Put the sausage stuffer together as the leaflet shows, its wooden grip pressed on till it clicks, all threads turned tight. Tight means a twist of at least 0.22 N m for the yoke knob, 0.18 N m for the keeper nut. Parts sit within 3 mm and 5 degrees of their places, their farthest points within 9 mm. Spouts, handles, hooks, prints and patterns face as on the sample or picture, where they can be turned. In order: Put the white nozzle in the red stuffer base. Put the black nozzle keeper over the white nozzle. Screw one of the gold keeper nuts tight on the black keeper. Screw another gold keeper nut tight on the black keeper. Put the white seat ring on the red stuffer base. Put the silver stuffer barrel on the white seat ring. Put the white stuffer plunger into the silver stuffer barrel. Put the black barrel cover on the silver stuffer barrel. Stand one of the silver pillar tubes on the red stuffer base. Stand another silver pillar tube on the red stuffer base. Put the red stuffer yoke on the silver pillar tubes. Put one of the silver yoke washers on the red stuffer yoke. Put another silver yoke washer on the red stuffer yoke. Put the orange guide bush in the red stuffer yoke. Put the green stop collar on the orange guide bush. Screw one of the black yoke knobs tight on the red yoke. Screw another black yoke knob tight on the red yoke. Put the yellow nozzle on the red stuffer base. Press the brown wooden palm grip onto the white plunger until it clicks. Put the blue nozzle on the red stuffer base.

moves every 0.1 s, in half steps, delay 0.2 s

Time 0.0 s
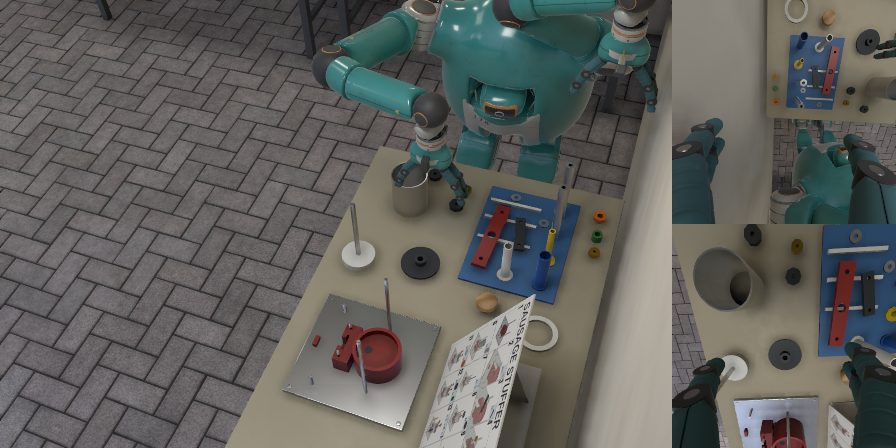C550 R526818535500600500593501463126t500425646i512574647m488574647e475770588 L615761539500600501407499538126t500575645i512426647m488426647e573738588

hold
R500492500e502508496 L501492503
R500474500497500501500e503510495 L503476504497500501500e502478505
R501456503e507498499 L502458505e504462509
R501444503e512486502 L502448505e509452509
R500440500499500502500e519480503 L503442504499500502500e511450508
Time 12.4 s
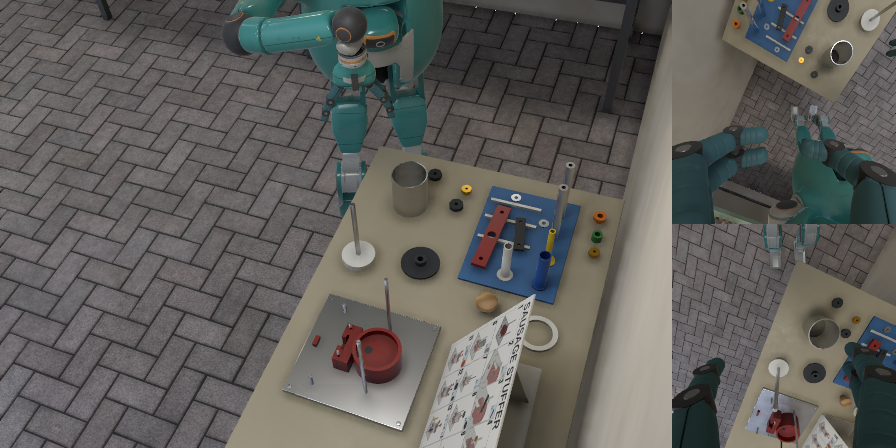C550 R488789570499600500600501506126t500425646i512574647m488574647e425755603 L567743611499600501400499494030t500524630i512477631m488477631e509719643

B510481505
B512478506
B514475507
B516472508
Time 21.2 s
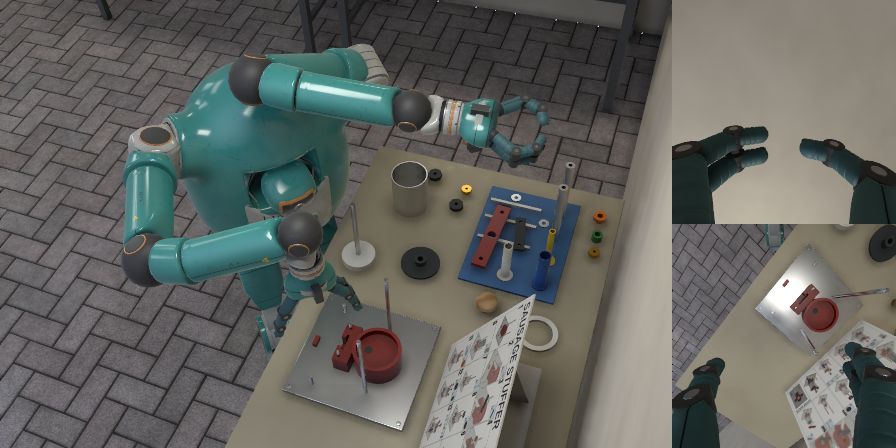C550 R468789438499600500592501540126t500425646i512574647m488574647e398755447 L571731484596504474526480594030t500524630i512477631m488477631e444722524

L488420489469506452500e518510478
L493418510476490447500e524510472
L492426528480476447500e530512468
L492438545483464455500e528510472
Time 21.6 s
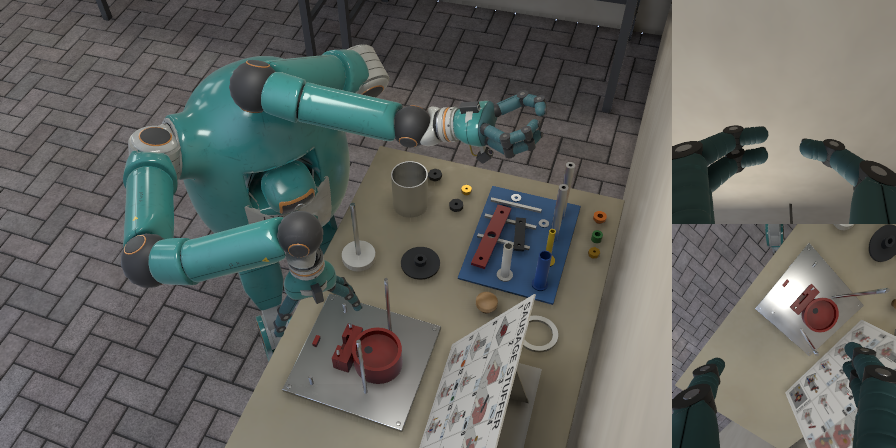C550 R468789438499600500592501540126t500425646i512574647m488574647e398755447 L567716479588466468535501594030t500524630i512477631m488477631e445725521

L494458555484454462500e528510472
L491470565483448468500e533510472
L490490567483444477500e531516471
L486498569481444485500e528512476
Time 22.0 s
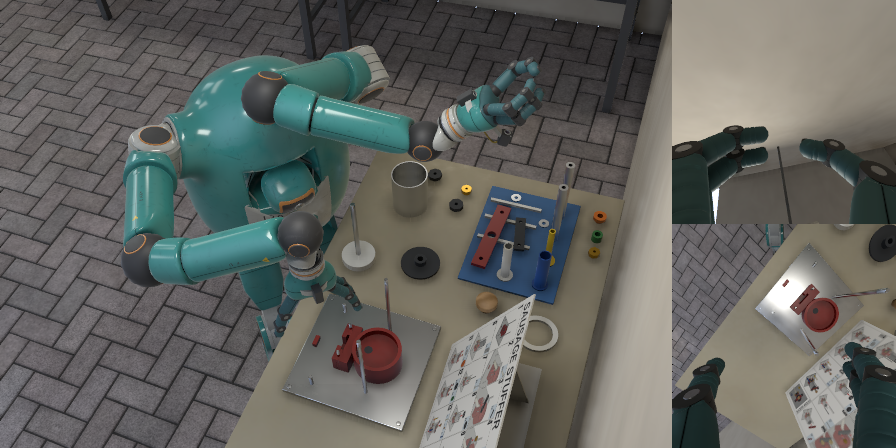C550 R468789438499600500592501540126t500425646i512574647m488574647e398754447 L565701489576435495511506599030t500524630i512477631m488477631e451727515

L491518561478450495500e526516475
L496528550472458501500e526514477
Re501504498 L501540537471466507500e526514480
L504544531471472512500e524510485
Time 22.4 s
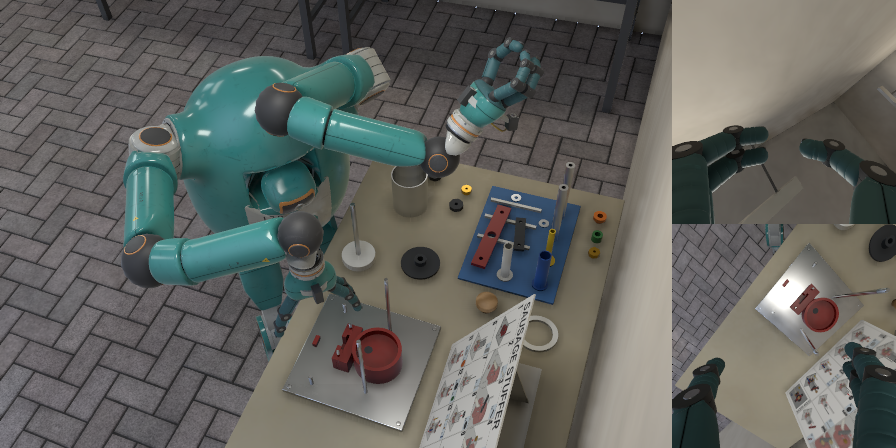C550 R468789438499600500592501540126t500425646i512574647m488574647e398755447 L563701504562429533472520594030t500524630i512477631m488477631e457730509

L504548527472476515500e521510486
L505554521474478516500e523516483
L507560513476478517500e523516483
L503554511476480517500e520510488
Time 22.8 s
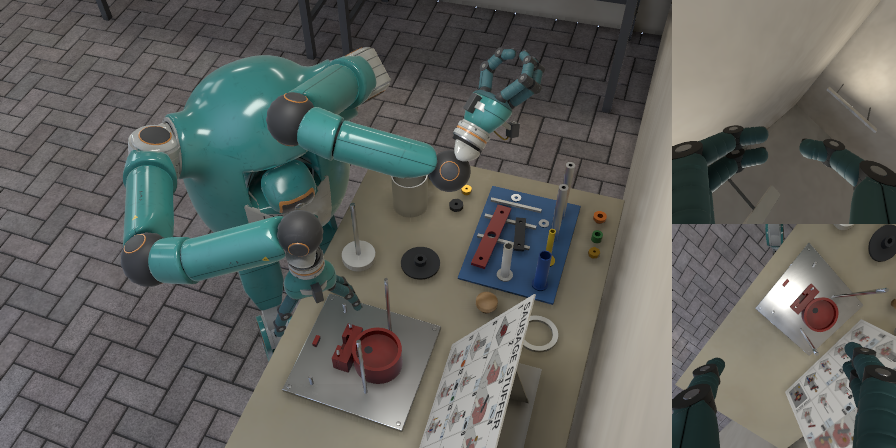C550 R468789438500600499592501540126t500425646i512574647m488574647e398754448 L563710512556444561450536579030t500524630i512477631m488477631e462732506

L502554510476482519500e518506491
L501554507481486519500e515506492
L501552503484488518500e514510491
L501548498484490518500e515512490
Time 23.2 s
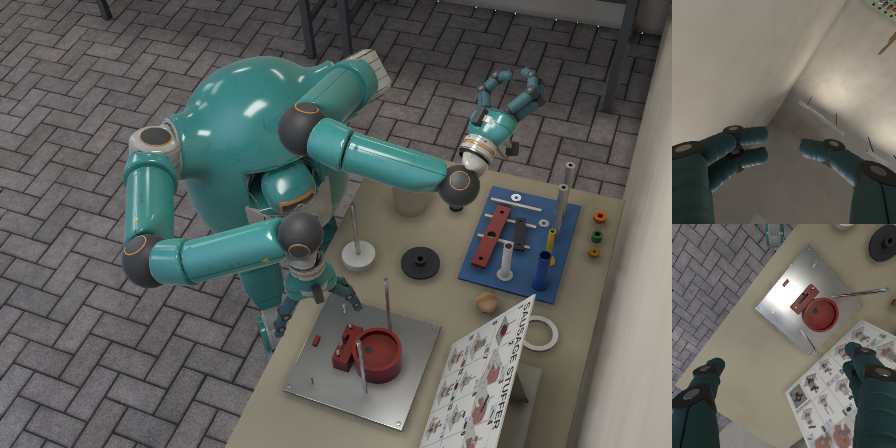C550 R468789437499600500592501540126t500425646i512574647m488574647e398755447 L563724515552463577434540563030t500524630i512477631m488477631e466735502

L499542497484490517500e513508493
L499540497487492516500e513508493
L499534497488494514500e509504496
L500532496490494511500e510508494
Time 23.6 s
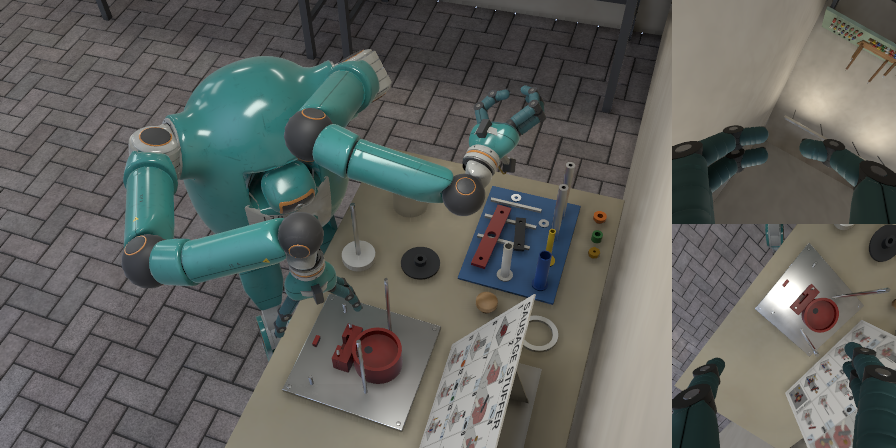C550 R468790437499600500592501540126t500425646i512574647m488574647e398755447 L563735515548480585423537552030t500524630i512477631m488477631e469738500

L500524496493496510500e506504497
L499516497494498508500e505500498
L498512499495498504500
L500506500
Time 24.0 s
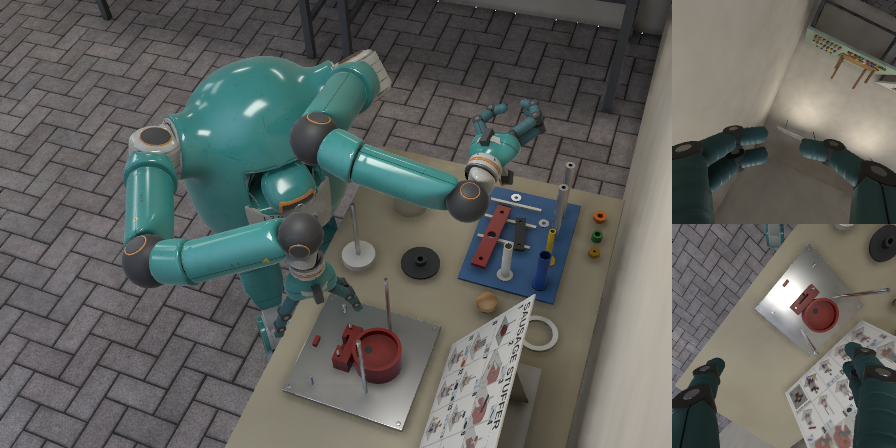C550 R468789437499600500592501540126t500425646i512574647m488574647e398755447 L563742515546491588418533546030t500524630i512477631m488477631e471739499

hold
hold
hold
L498500499497500494500
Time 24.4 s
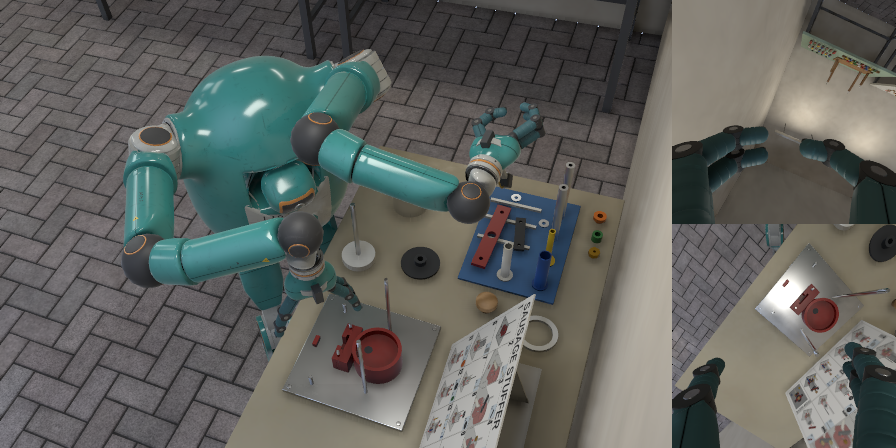C550 R468789437499600500592501540126t500425646i512574647m488574647e398755447 L563744515545493589417533545030t500524630i512477631m488477631e472739499

L498500499480502460500
L500500500461506423500
L500500500454508408500
L498498499453508405500
